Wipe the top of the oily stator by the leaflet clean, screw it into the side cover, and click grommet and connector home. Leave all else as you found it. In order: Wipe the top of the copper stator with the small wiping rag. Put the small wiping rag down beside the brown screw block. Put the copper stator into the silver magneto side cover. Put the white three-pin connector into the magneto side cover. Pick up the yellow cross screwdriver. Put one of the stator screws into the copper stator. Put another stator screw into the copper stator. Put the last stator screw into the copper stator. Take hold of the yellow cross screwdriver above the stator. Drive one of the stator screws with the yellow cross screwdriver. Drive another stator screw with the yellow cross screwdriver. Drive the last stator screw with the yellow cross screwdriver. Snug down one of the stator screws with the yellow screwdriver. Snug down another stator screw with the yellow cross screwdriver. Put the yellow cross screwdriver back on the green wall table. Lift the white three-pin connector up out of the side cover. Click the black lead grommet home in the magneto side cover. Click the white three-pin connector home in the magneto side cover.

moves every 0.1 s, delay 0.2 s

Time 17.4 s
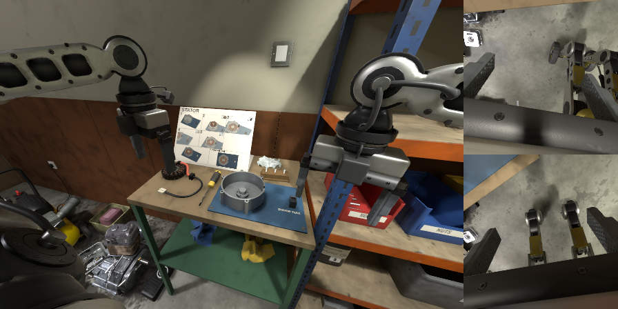C528 R547559304500600500583500444110e594514250 L452551331500600500583500444110e392510293 E534528

hold
L500500501
L499501504502502501500
L498501508506505502500e500496497
L497501513509509503500e500493494
L495500519513513505500e501491493
L493499525516517508500e501489492
L492496529519521511500e502486489
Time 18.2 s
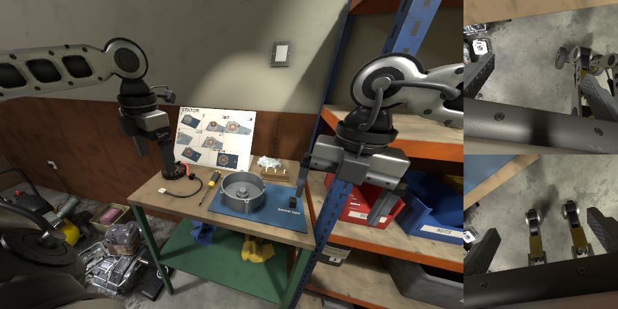C528 R547559304500600500583500444110e594514250 L451551335498600508579506439110e392509292 E534528

L491492532521525514500e503484487
L491488534522529519500e503483486
L491483534522533524500e504482485
L494478533522536529500e505482483
L497473530521538534500e506482481
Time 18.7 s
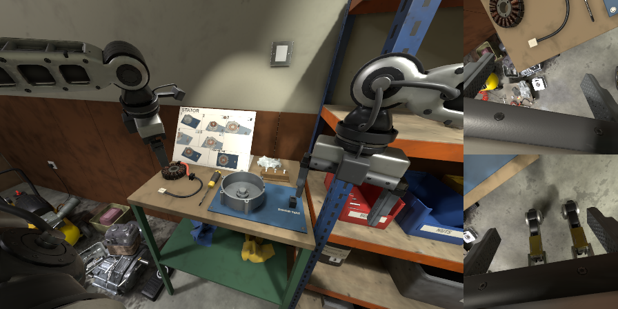C528 R547559304500600500583500444110e594514250 L447548350487589544542545422110e394501286 E534528

L502471525520539538500e507482480
L507470519519540543500e508482479
L514474514517540546500e509482480
L521488509513538542500e510484485
L525510506507534529500e510487492
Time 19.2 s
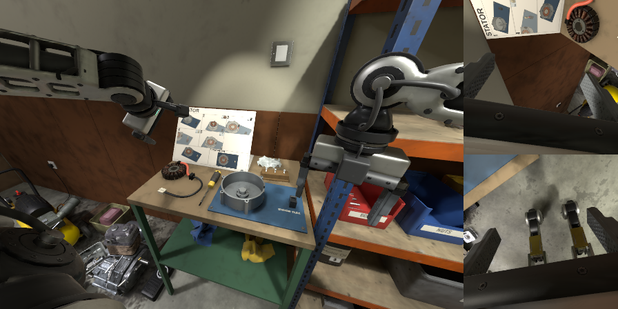C528 R547558304500600500583500444110e594514250 L447534365487554583450569447110e397491277 E534528

L525528501500529517500e509490499
L522537495494526510500e508492503
L519538489492523507500e507494503
L515537485492521506500e507494503
L512534482491518505500e507495503
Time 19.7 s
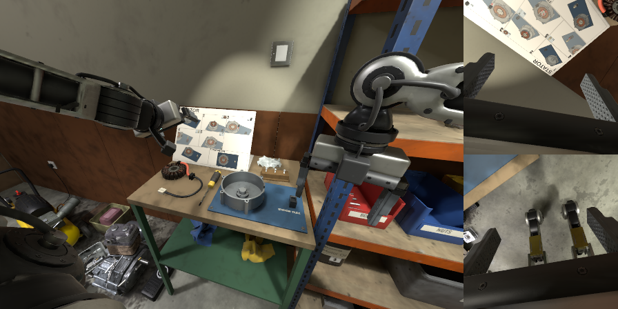C528 R547558304500600500583500444110e594514250 L459541367517545588407536499110e402485273 E534528

L509529482491515504500e506495503
L506524483493513504500e505496502
L503519486494510503500
L502513490496506502500
L501506495498503501500
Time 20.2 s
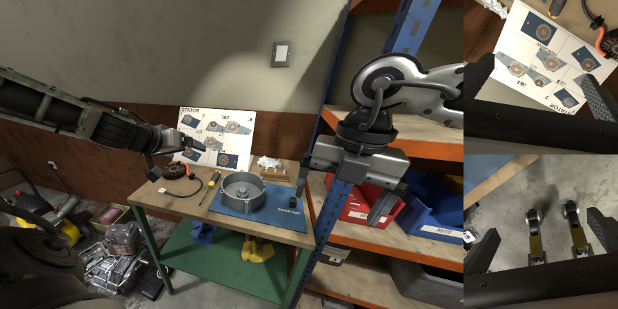C528 R547559304500600500583500444110e594514250 L464558358538559571408529524110e405482275 E534528

hold
L500500500
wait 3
L501499500500501500500
L503497500501504499500
L506495499503508499500
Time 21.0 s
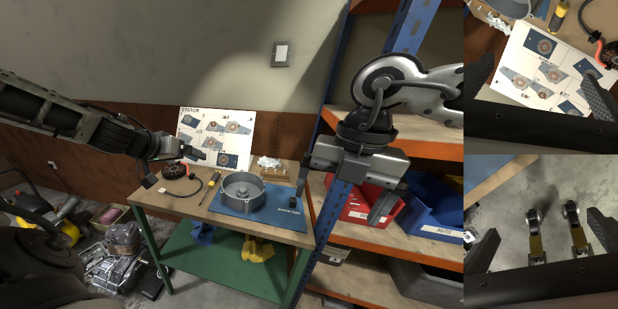C528 R547559304500600500583500444110e594514250 L465561355541563566409529529110e406482275 E534528

L509494498505512499500
L511493496507516499500
L514492494508520498500
L516491492510523498500
L518492489513526499500
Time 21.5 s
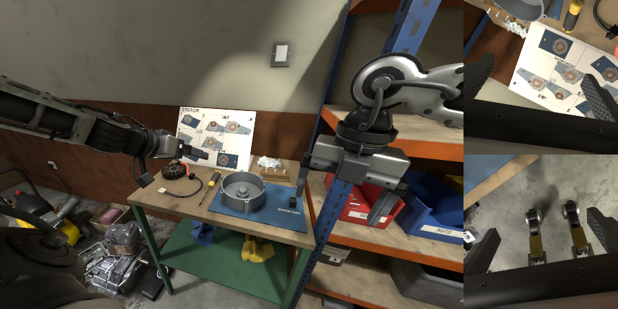C528 R547559304500600500583500444110e594514250 L469559354553558562416528546110e401487274 E534528

L519493485516529500500
L519495480518532502500
L519499477520534503500e482540509
L519503474522536503500e483545513
L518508472524538504500e489544519
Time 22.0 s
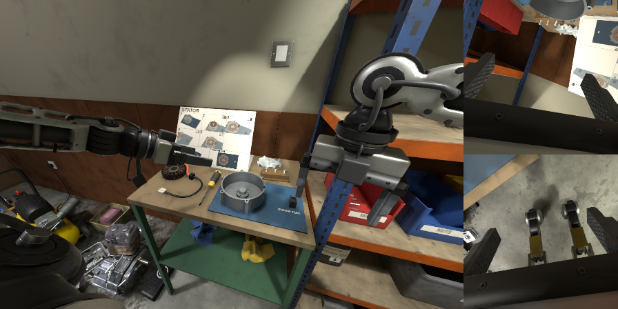C528 R547559304500600500583500444110e594514250 L478555347580544541450510586110e389503275 E534528

L516513471526539506500e495541523
L513518471528540508500e499539525
L509522474529540509500e505533528
L506525479530540510500e509528531
L502527484529540512500e513525534
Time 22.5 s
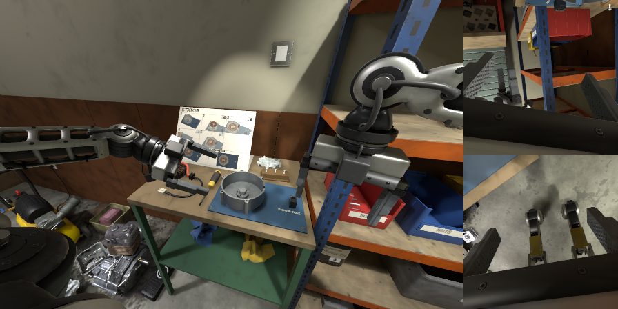C528 R547559304500600500583500444110e594514250 L487560332590543498518465592110e384525285 E534528

L498527492529539514500e516517534
L493526500528537515500e519511533
L490522508527535516500e521507531
L488517514526532518500e522503529
Re499498500 L487511519524529518500e522497526
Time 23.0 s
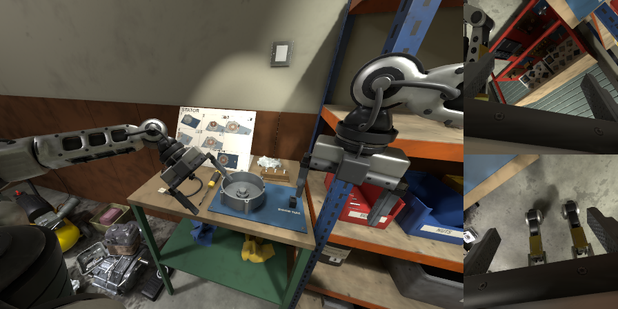C528 R547559304500600500583500444110e594514250 L487574326564571470577442528110e392536302 E534528

L486505523521525518500e521493521
L484500526520523519500e520489519
L486495526518519517500e518488516
L489493522514515515500e514489512
L490492518511511513500
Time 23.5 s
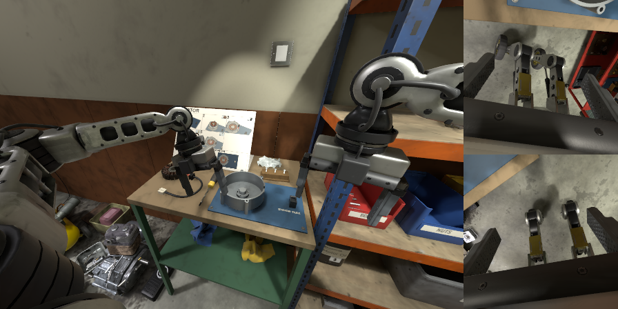C528 R547559304500600500583500444110e594513250 L480579336523596483589472464110e403534315 E534528

L493493514508507510500
L495494510506505506500
hold
L499499501
hold
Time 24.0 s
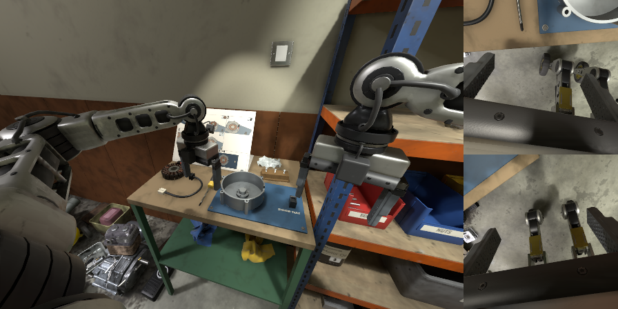C528 R547559304500600500583500444110e594513250 L475575345501600499583499445110e408531319 E534528

hold
B500500501
B500500505
B500500512
B500500520
B500500527
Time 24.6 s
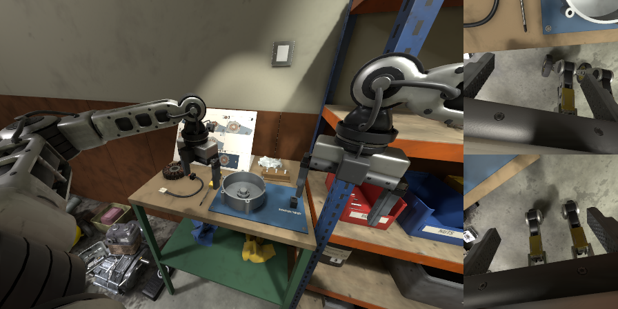C528 R547559304500600500583500444110e594513250 L475575345500600500583500444110e409531320 E534528

L499500500 B500500534
R499500500 B500500541
B500500547
B500500553
L500500500500500501500 B500500558
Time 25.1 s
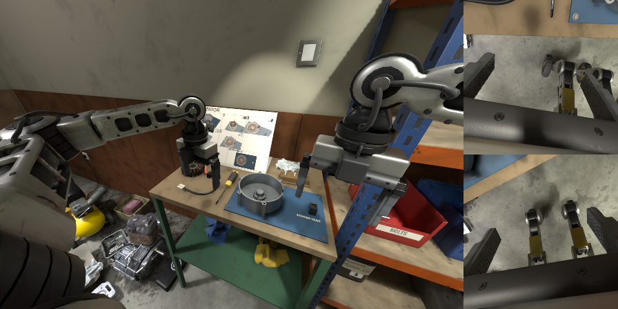C528 R547559304500600500583500444110e594513248 L475575345501600500583499444110e410531321 E534528

B500500564
R500500501 L499500500 B500500569
B500500573
R499500500 B500500576
B500500579
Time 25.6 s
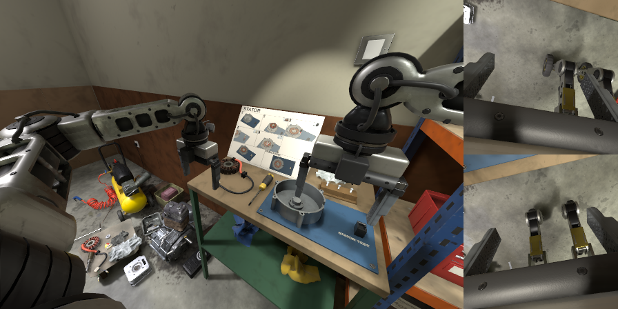C528 R547559304500600500583500444110e594513247 L475575345500600500583500444110e411531322 E534528

B500500582
B500500584
B500500585
B500500585
B500500585
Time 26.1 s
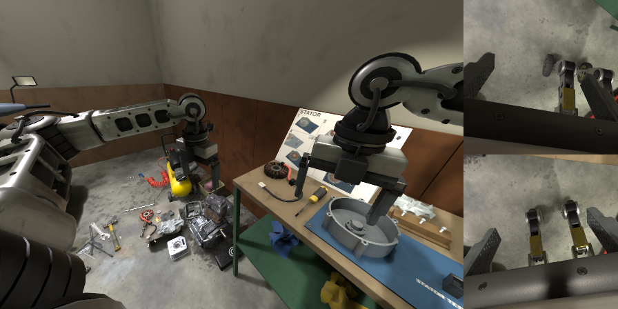C528 R546559304500600500583500444110e594513247 L475575345500600500583500444110e412531322 E534528

B500500585
B500500584
B500500582
B500500579
B500500576
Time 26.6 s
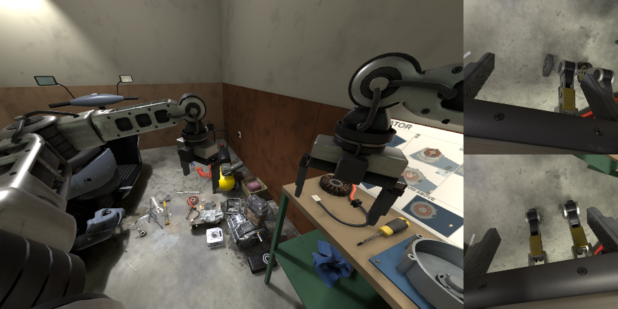C528 R546559304500600500583500444110e594513247 L475575345500600500583500444110e411531322 E534528

B500500572
B500500568
B500500563
B500500558
B500500552
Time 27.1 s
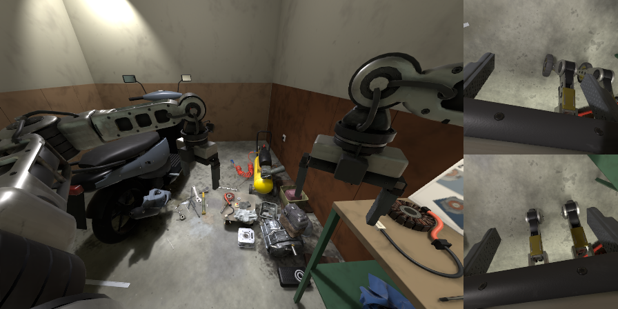C528 R546559304500600500583500444110e594513248 L475575345500600500583500444110e411531321 E534528

R501500500 L501500500 B500500546
B500500539
B500500532
B500500526
B500500519
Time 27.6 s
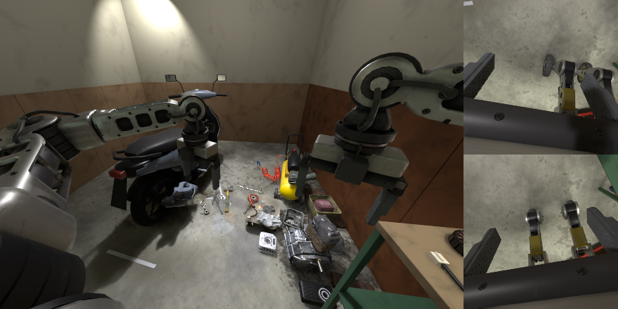C528 R547559304500600500583500444110e594513249 L475575345500600500583500444110e410531320 E534528

L501500500 B500500511
R501500499 B501500504
B506500501
B516500500
B529500499
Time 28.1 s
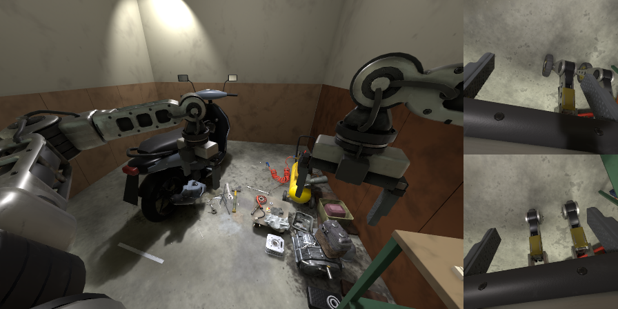C528 R547559304500600500583500444110e594513250 L475575345500600500583500444110e409530320 E534528

B540500499
B549500500
B556500500
B561500500
B565500499
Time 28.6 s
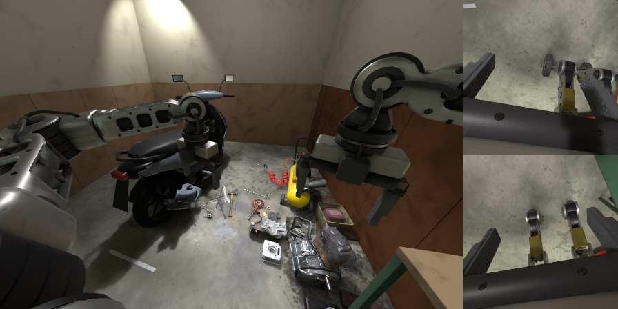C528 R547559304500600500583500444110e592513248 L475575345500600500583500444110e407530317 E534528

B567500499
B567500500
B565500500
B561500500
B555500499
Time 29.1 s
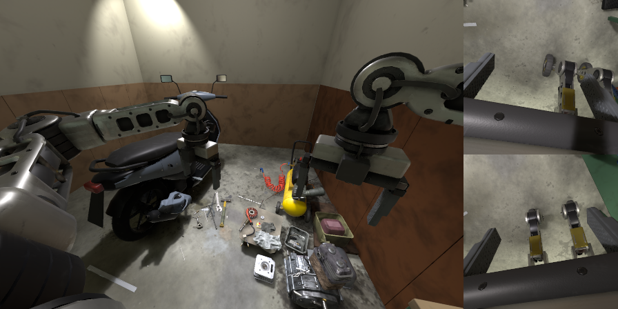C528 R547559304500600500583500444110e592513247 L475575345500600500583500444110e407530317 E534528

B547500499
B538500500
B527500500
B516500500
B506500499
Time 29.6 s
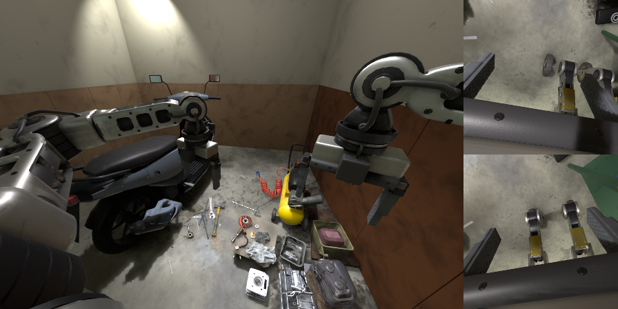C528 R547559304500600500583500444110e593513248 L475575345500600500583500444110e408530318 E534528

B500500493
B499500483
B500500472
L502500501 B501500462
R501500500 B500500452
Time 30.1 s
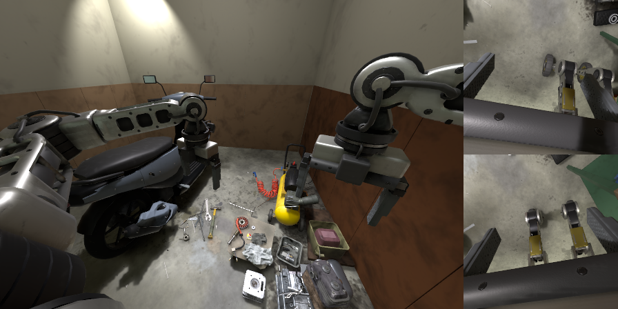C528 R547559304500600500583500444110e594513251 L475575345500600500583500444110e408530319 E534528

B500500444
B500500436
L501500500 B501500430
R501500500 B500500425
B500500422
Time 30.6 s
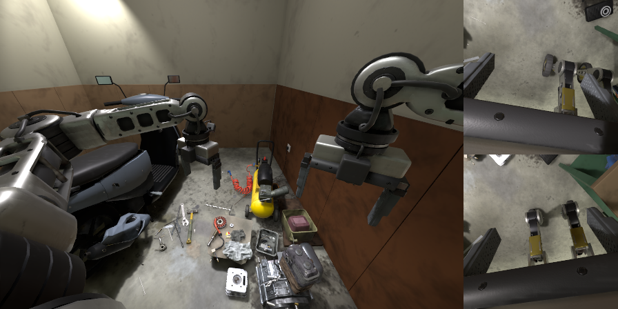C528 R547559304500600500583500444110e593513252 L475575345500600500583500444110e406530318 E534528

R500500499 B500500419
B500500419
B500500420
B500500422
B500500425
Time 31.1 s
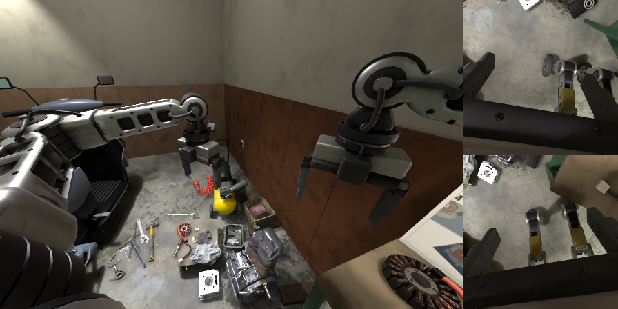C528 R547559304500600500583500444110e593513253 L476575345500600500583500444110e406530317 E534528

B500500431
B500500438
B500500445
B500500454
L499500500 B500500463
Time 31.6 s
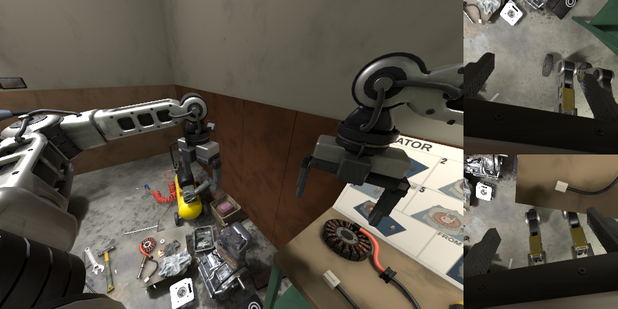C528 R547559304500600500583500444110e593513252 L476575345500600500583500444110e407530318 E534528

R499500501 B500500474
B500500484
L499500500
hold
R499500500
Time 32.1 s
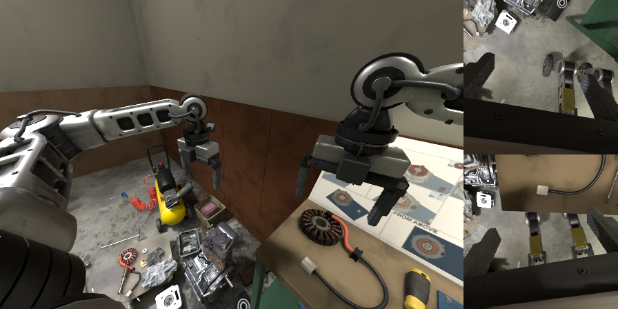C528 R547559304500600500583500444110e594513250 L475575345500600500583500444110e409530320 E534528

hold
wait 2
E489503
E463509
E429517
E397525
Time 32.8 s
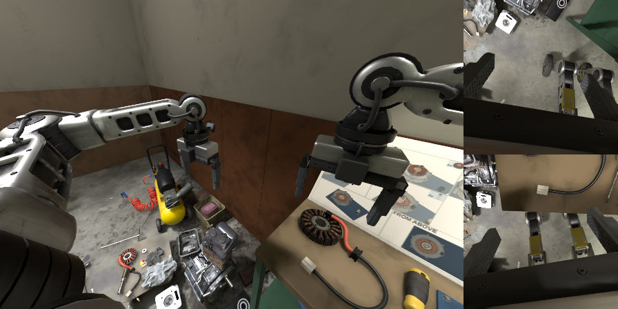C528 R546559304500600500583500445110e594513251 L474575345500600500583500445110e408530319 E533528

E376530
E371532
E382529
E409523
E445514
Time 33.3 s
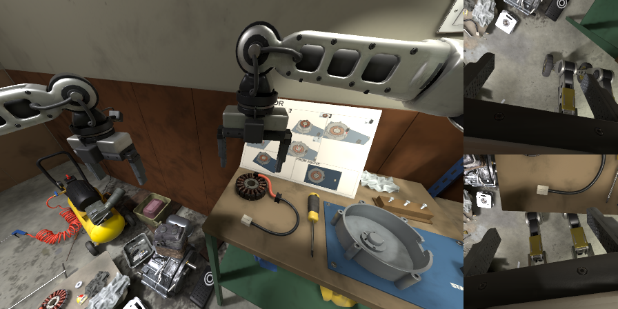C535 R502556319500600500600500492110e570511295 L420572319500600500600500492110e375528264 E504536

hold
hold
hold
hold
hold
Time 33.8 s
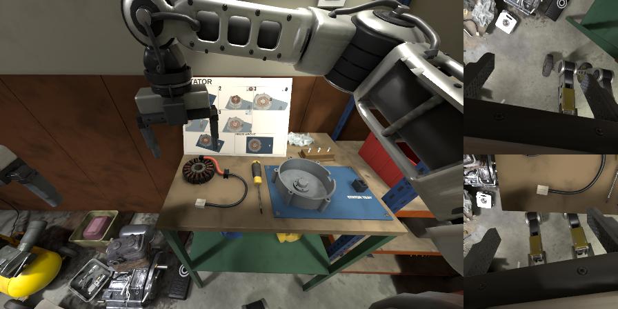C540 R474554316500600500597500524110e546509315 L395570291500600500597500524110e370526224 E486540

hold
R510502505501501500460
R522504511502502500500
R537507518504504499500
R546508522505505499500
R551509524505505499500
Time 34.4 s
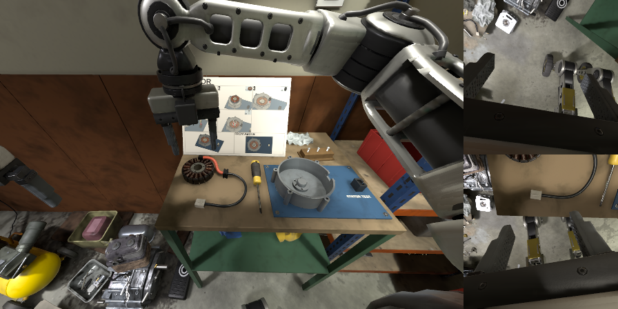C540 R480555319500600502597500522070e550509316 L395570291500600500597500524110e370526224 E486540

R552509525505505499500
R552509526505505499500
R551509525506505499500e544506487
R551509525506505499500e543506484
R551508525506505500500
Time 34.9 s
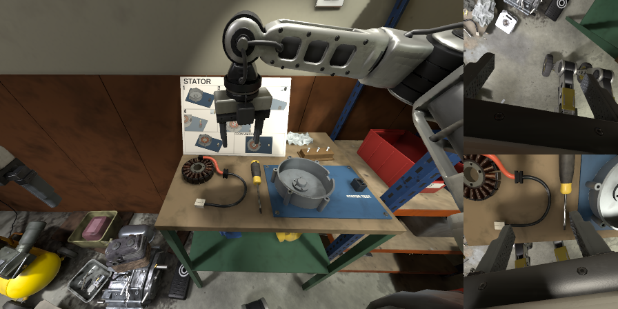C540 R507560332502599512599497513070e574514313 L395570291500600500597500524110e370526224 E486540

R551509525505505500500
R551509525505505500500
R551509525506505499500
R551509525506506499500
R550510526506506500500
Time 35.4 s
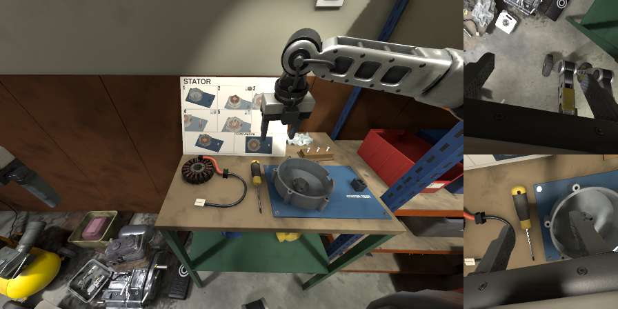C540 R534565346503598522600496503070e595519304 L395570291500600500597500524110e370526224 E486540

R549511529506505501500
R545515532506505500500e515507485
R541518536506505500500
R535521540506505500500
R530524542506505501500
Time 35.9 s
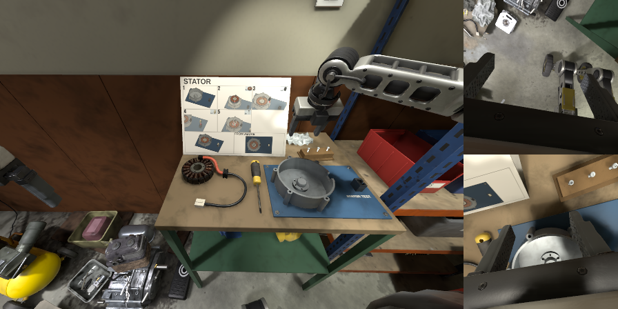C540 R560571361506595532600496493070e607525293 L395570291500600500597500524110e370526224 E486540

R526526544506505501500
R524525543506505501500
R519521535505504501500
R513514525504502500500
R505507513503501500500
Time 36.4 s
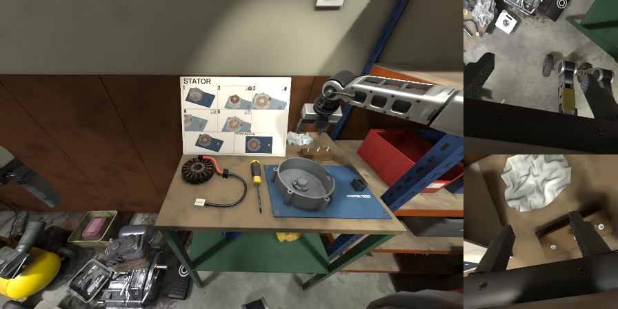C540 R576584383508591540599499484070e605529296 L395570291500600500597500524110e370526224 E486540

hold
R499500500
hold
R500502501
R500512507
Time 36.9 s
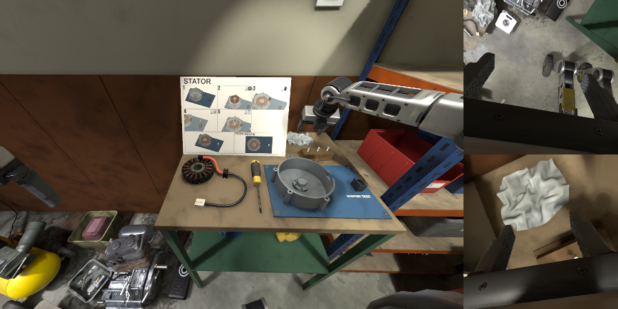C540 R578587388508590543598500482070e603531299 L395570291500600500597500524110e370526224 E486540

R501523513
R502529516
R503529516
R502525513
R501520510
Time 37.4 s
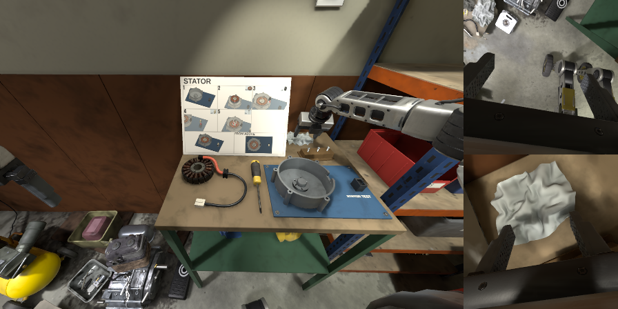C540 R579596393508590543598500482070e599534302 L395570291500600500597500524110e370526224 E486540

R501512506
hold
hold
R500500500500500500490
R500500500500500501490
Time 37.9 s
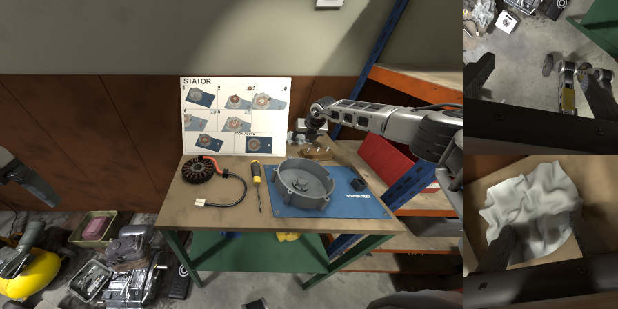C540 R579603397508590543598500482070e594538306 L395570291500600500597500524110e370526224 E486540

R500500500500500501490
R501501500500500500490
R500501500500500500490
R500500500500500500490
R500500500500500500490
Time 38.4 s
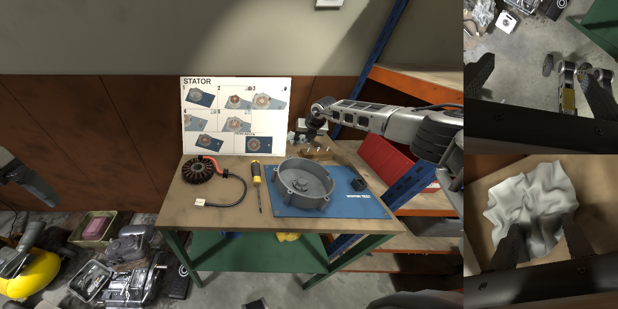C540 R579603397507590543598500482041e595538305 L395570291500600500597500524110e370526224 E486540

R500500500500500500490
R500500500500500500490
R500500500500500500490
R500501500500500500490
R500501500500500500490
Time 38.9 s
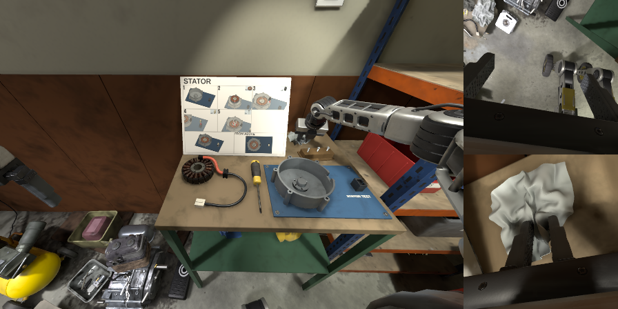C540 R579603397507590543598500482020e595538305 L395570291500600500597500524110e370526224 E486540

R500500500500500500495
R500500500500500500495
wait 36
R500498499
R500486495
R500472490
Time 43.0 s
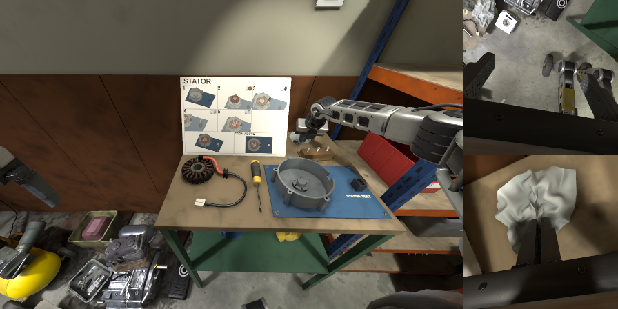C540 R579603397507590543598500482004e595538305 L395570291500600500597500524110e370526224 E486540

R499459485e516480488 Le500500500
R499454483
R500459485
R500471489
R500485494
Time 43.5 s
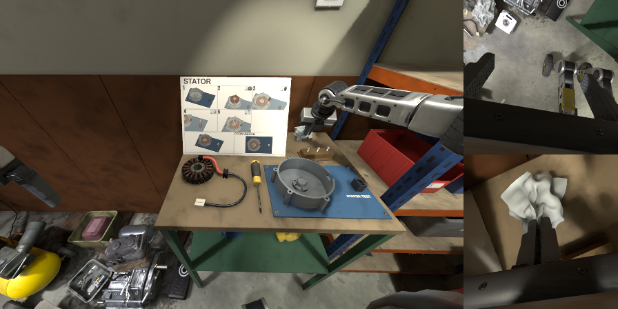C540 R579588391508590543598500482003e601531300 L395570291500600500597500524110e370526224 E486540

hold
R500500500
hold
hold
hold
R493494489 L513499504502508499480
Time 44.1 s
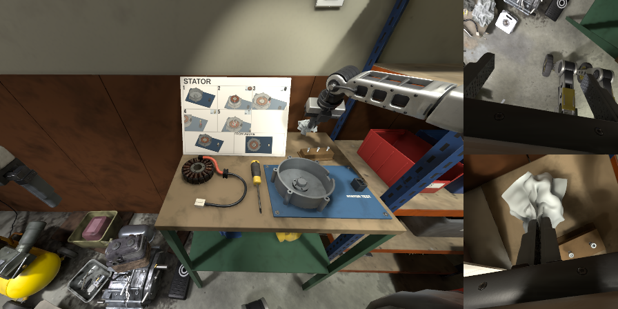C540 R579580388507590543598500482003e604529298 L395570291500600500597500524110e370526224 E486540

R485487478 L527499509504516497500
R478481468500500500500 L540498514507524496500
R474479463 L548498516508529496500
R471481460499499500500 L552498517509531497500
R469484460498498499500 L552498518510531497500e506493525
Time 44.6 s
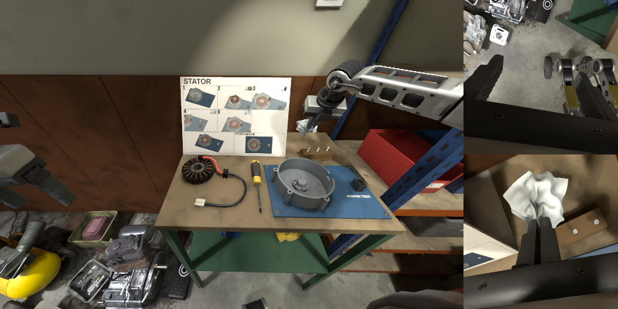C540 R572574378507590543598500482003e607527294 L408569295505600506600495498090e370525228 E486540

R466489459495495498500 L551498518511530498500
R464493459493491497500 L548497517511528499500
R462496460492489497500 L538498513509522499500
R461498460492489497500e490490510 L525498508507515499500
R460499460491489498500 L512499504
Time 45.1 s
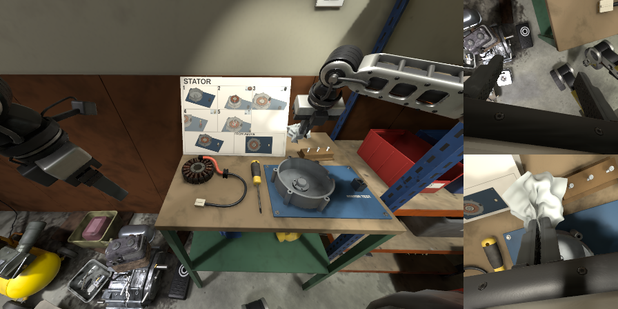C540 R555567356507592538600496492003e609525292 L434568304515597519584498446090e374523242 E486540

R460500462491489498500 L504500501501502500500
R457501468492488498500
R453502476492487498500
R449503487491487499500 L499500500
R447505496491488499500e455492527
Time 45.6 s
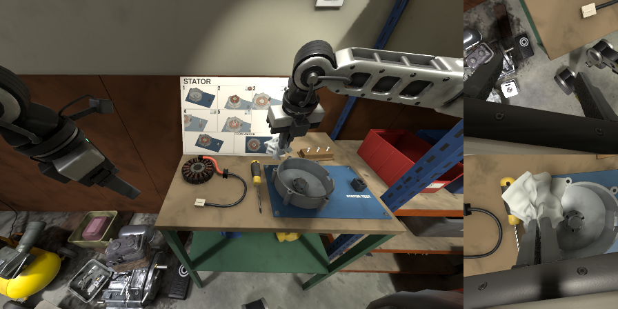C540 R533567337504597525599492514003e600521300 L439568305517596522578500438090e376523246 E486540

R447506503492488499500
R447506508493488500500
R447506510493488501500
R448506510493489501500
R449506509494489500500
